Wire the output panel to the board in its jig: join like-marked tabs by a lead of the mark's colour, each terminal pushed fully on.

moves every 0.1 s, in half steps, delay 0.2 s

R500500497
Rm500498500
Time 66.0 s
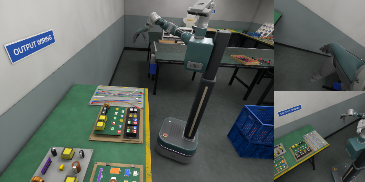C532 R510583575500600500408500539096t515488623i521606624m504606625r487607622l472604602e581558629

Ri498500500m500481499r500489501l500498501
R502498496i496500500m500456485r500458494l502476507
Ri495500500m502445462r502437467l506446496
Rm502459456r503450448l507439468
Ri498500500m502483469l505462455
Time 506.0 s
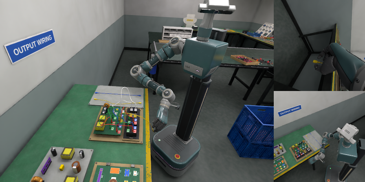C532 R534671406444582489511495401010t515529624i516564626m506543575r490540566l479539560e509623501

hold
hold
R500500500t500504500i500495500
R497502500
Rt500504500i501494500
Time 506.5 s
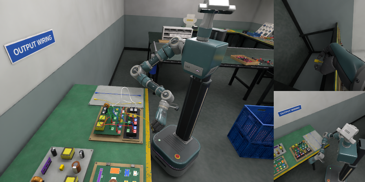C532 R534672406445583490510495401008t515530624i515563626m506543575r490540566l479539560e509623501

Rt500504500i501494500
Rt500504500i501494500
Rt500504500
Rt500503499i500495498m500500499
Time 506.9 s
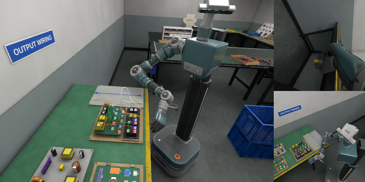C532 R533672406445583490510495401001t515534625i516557626m506543575r490540566l479539560e509622501

Rt501507497i501491496m500500497r500500497l500500498
Rt501510497i502490496
Rt501510497m500500497r500500497l501500497
R504494502t501513496i502489496m500500497r500500497l501501497
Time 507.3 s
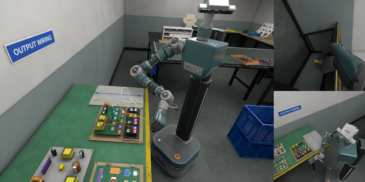C532 R533672406445583490510495401000t515534624i516555625m506543572r490540564l479539558e509622501

R513462513499504496500t501513496i501488496m500500497r500500497e490488503
R520426525499510488500m500500497r500500497l500500498e484480505
R520406532499512486500m500500497r500500497l500500498e481476507
R514404535500512487500i502487495m500500497l500500498e482476506
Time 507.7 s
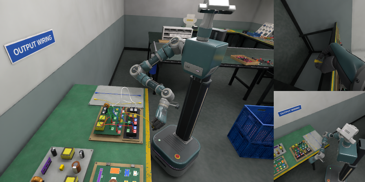C532 R535664408448585491507494400000t515535624i516555626m506544569r490540561l479540555e507620502

R496404528499512488500t502513496m500500497r500501497l500501498e478468507
R476406521499510488500e471458512
R454414513499510488500m500500497l500501498e469450522
R439426507500510490500
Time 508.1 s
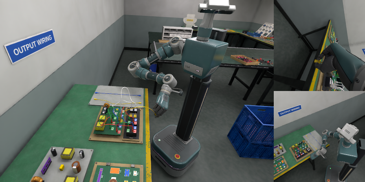C532 R535644414456589494498492400000t515535624i516555626m507544565r490541557l478541552e503614504

R424454496500508490500m500501498r500501499l500501499
R411482486500508490500
R403502482499506493500
R405512482499504496500t501513496i502486495r499502499
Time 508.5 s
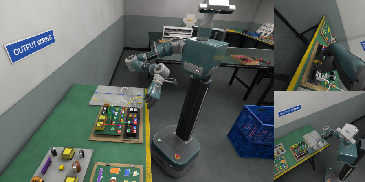C532 R519634414463593496491492401000t515535624i516555626m507545563r490542556l478542551e498604511

R416514486
R431510493
R450506498498502501500
R466504501
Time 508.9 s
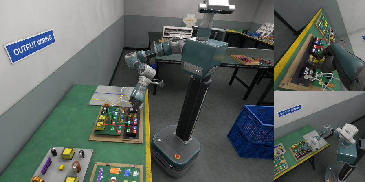C532 R500636411465594497489492401000t515535624i516555626m507545563r490543556l478542551e497601516

R486502501500500500500
hold
hold
hold
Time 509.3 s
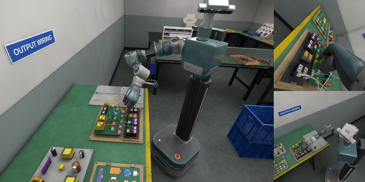C532 R495637412465594497488492401000t515535624i516555626m507545563r490543556l478542551e497601517

R503500500
R503502500
R507512499
R513522497
R512518499
R507508499499500498500
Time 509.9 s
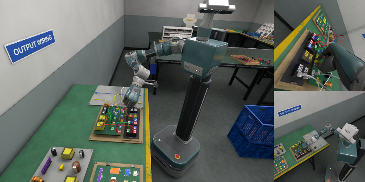C532 R496639412465594497488492401000t515535624i516555626m507545563r490543556l478542551e497602517

R506500501499500488500e496490508
R506498501499500476500
R503498500497500470500
R503498500497500470500
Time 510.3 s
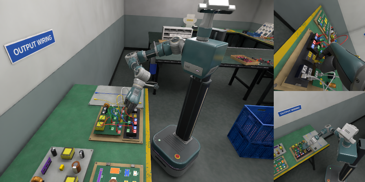C532 R497641412471595496488492401000t514535624i516555626m507545563r490543556l478542551e497601518

R506498501497500470500
R506498501498500468500
R506500501498500468500
R506500501498500471500
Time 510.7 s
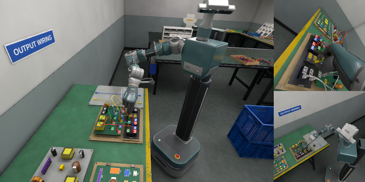C532 R498640412493600494486493401000t513535624i516555626m507545563r490543556l478542551e497600520

R506502501498500481500
hold
hold
hold
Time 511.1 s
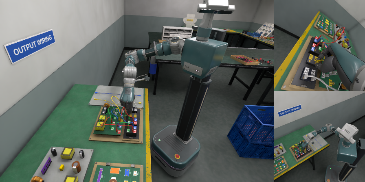C532 R498640412509599492484494401000t513535624i516555626m507545563r490543556l478542551e497600521

hold
R507504499500504500500t504515496i503484494
R507506499500508500500t504516495i503483493
R507510499
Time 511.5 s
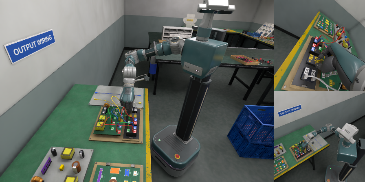C532 R498640412509599492484494401000t513535624i516555626m507545563r490543556l478542551e497600521

R507512499i503482493
hold
R507510499
hold
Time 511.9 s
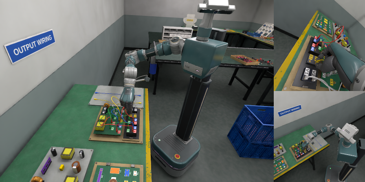C532 R498641412509599491481493402000t512535624i516555626m507545563r490543556l478542551e497601521

hold
R506508501502490499500t505524491i505475489
R506508501502482499500t506528488i506471485
R506510501501486502500
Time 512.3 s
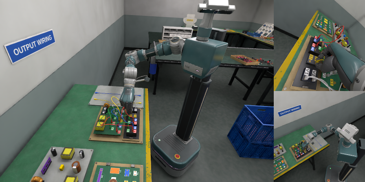C532 R498641411509599491481493402000t512536624i516555626m507545563r490543556l478542551e497600521

R507514502501494502500t506528488i506471485
R507516502
R507520502
hold
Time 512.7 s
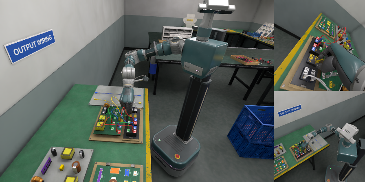C532 R498641411510599492489493401000t512536624i516554626m507545563r490543556l478542551e497600521

hold
hold
R507520502t507534484i507466481
R507522502t507535482i507465479
R508526504i508464479
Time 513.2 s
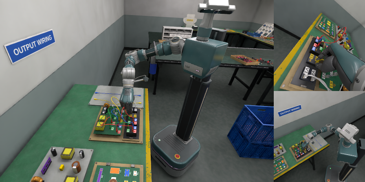C532 R498642411510599492489493401000t512536624i516554626m507545562r490543556l478542551e497600521

R508528504
hold
hold
hold
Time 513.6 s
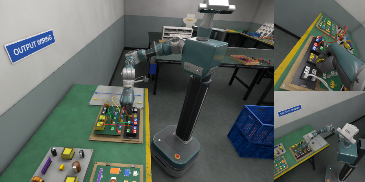C532 R498643412509599491489493401000t512537623i516555626m507545562r490543556l478542551e497601521

R506508501t507532485i507466481m500500501r500500501l500500501
R503496500t505519493i504481491m500500504r500500503
R503496500t503502500i500498498m500499509r500499505l501499504
R503498500t503497501i500505500m500499507r500498505l501498505
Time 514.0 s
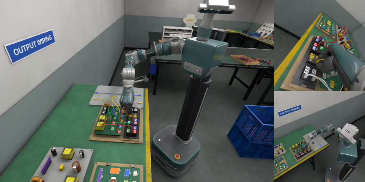C532 R498642412510599492489494401000t512536624i516555626m507545564r490543557l478542552e497601521

Rt503497500i500506499r500499504
Rm499500504
Rm499500505r500500502l500500502
Ri499500500m500500505r500500502
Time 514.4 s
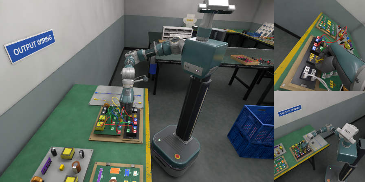C532 R498642412510599493489494401004t515533624i516560625m506544571r490542562l478540556e497600521

Rm500501505r500500502l500500502
R501496502502502499500i500499501
R500486503503506498500t499500500r500499501
R498480504503506498500m500500501
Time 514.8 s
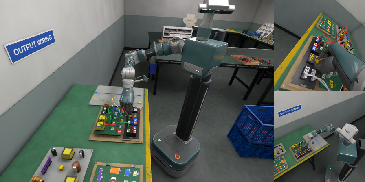C532 R498642412510599493489494401004t516533624i516561625m506544577r490542564l478540559e497600521

R501486502502504499500r500499501l501499501
Rm500500498
Rm500500498
Rm500500498
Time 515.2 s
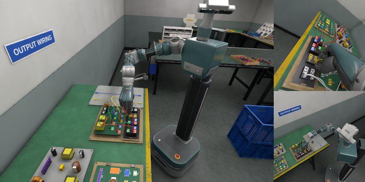C532 R498639412511599494485496401004t515533624i516560626m506544577r490540566l479539560e497599521

R503496500m500499498
R503484500
R502468499m500500499
R502450493
R503450490502500499500
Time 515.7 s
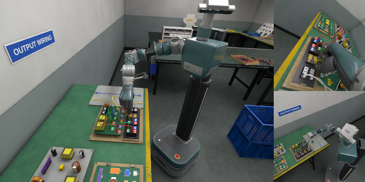C532 R498636412511599494485496401004t515533624i516560626m506543574r490540566l479539560e496598521

R502470493
hold
hold
Rm500494499r500496501l502497501
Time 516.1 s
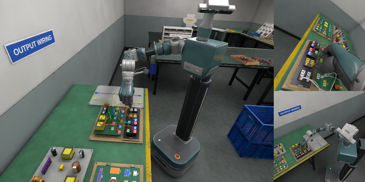C532 R498629411512599495485496401004t515533624i516560626m506544574r490540566l479539560e495596519

Rm500498504r500500506l501501506
Rm499503508r499501508l500501507
Rm499503509r499502508l499501507
Rm499504509r499503508l499502507
Rm500503508r500503508l499503507
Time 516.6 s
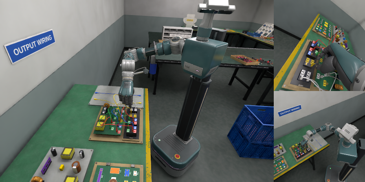C532 R498630411512599495485496401004t515533624i516560626m506543580r489540573l479539566e495596519

Rm500503507r500504508l500503507
Rm500502506r500503507l499504507
Rm500501505r500502506l500502506
Rm500500505r500501505l500502505
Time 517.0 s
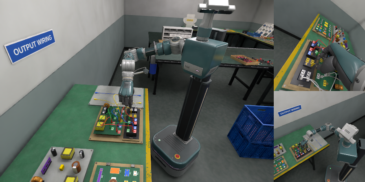C532 R498630411512599495485496401005t515533624i516560626m505546590r489544583l478541575e495596519

Rm500500504r500500505l500501504
R503498500m500500504r500500504l500501504
Rm500500504r500500504l500500504
Rm500500504r500500504l500500503
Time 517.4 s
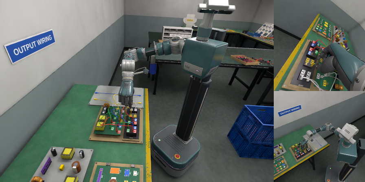C532 R498630411512599495485496401005t515533624i516560626m505547597r489545591l478544582e495596519

R503476498m500501504r500500504l500500503
R502436493m500501505r500500504l500501504e489470489
R499408493m500501504r500501504
R493402501m500501504r500501504l500501504
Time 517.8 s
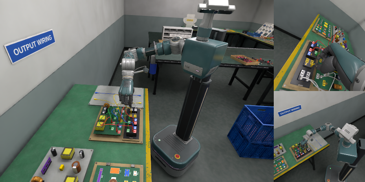C532 R497624411512599494485496401006t515533624i516560626m505547603r489545596l478544587e494593518

R479420522502498503500m500501504r500501504l500501504
R462450549502494506500m500502504r500501504l500501504
R449482572503494508500m500502505r500501504l500502504
R446504580503494508500m500502505r500501504l499502504
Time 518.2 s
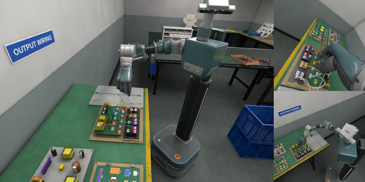C532 R493607415510599495488497401006t515533624i516561626m505548607r489546601l478546592e492586519

R446514580503494508500m500502504r500502504l499502504
R446516577505494506500m500503504r500502504l499502503
R447516579506494508500m500503504r500502504l500503503
R446514580505494509500m500503504r500502504l500503503e520482558
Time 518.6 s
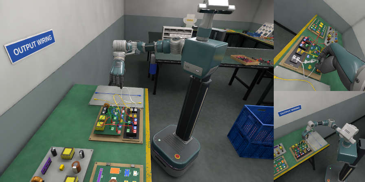C532 R480609433505600498492499400007t515533624i516561626m505549612r489548607l476548597e496584534

R459512562503494508500m499503504r499502504l500502503
R480504530m499503504r499502504l499502503
Rm500503504r500503504l499502503
Rm500503504r500503504l499503503
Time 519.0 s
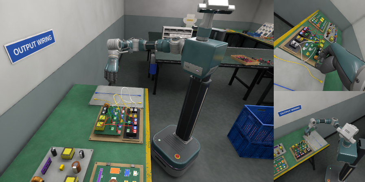C532 R471612446500600500496500400009t515533624i516561626m504553617r488551612l476552601e499582543

Rm500503504r500503504l499503503
Rm500503504r499503503l499503503
Rm500503504r500503503l499503502
Rm500503503r500504503l499504502
R504498499r500504503l499504502
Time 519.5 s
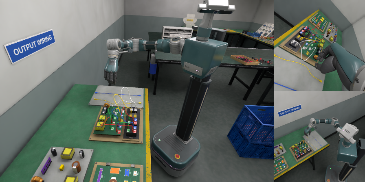C532 R471612445500600501496501400011t515533624i516560626m504558624r488556618l474556606e499582543

Rl499503502
Rl499503502
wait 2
R503500500
R499504498500500503500
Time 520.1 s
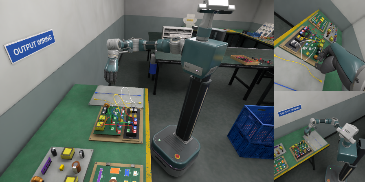C532 R471611445500600501496501400012t515533624i516560626m504559625r488560621l472562609e499582543

R494508499496498505500e503514500
R489512499495496509500e506522505
R484516499493496513500e508528504
R480520500493496518500e511536504
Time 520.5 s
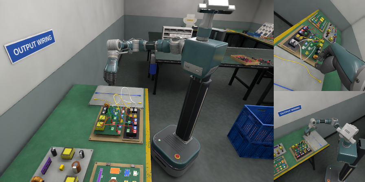C532 R469613445496600498497498400012t515533624i516560626m504559625r488560621l472562609e499584543

R475524504492494519500e513538507
R471526508493494521500e516538511
R465528514494496525500e520540513
R463530521495498526500e525544516
